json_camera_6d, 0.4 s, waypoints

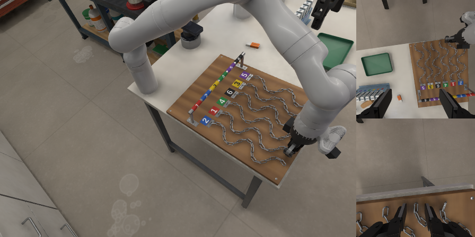R 376 96 700, 17 52 84, -73 64 -25, 36. L 396 -275 574, 17 52 84, -74 63 -24, 85. Camera 1470, -17 -52 -84
{"right": {"position": [0.376, 0.096, 0.700], "rotation": [0.663, 0.569, -0.486, -0.729, 0.638, -0.247], "gripper": 0.036}, "left": {"position": [0.396, -0.275, 0.574], "rotation": [0.653, 0.580, -0.488, -0.739, 0.629, -0.241], "gripper": 0.085}}

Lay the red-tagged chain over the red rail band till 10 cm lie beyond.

{"right": {"position": [0.375, 0.096, 0.700], "rotation": [0.652, 0.581, -0.488, -0.740, 0.629, -0.240], "gripper": 0.001}, "left": {"position": [0.396, -0.275, 0.574], "rotation": [0.653, 0.580, -0.488, -0.739, 0.629, -0.241], "gripper": 0.085}}
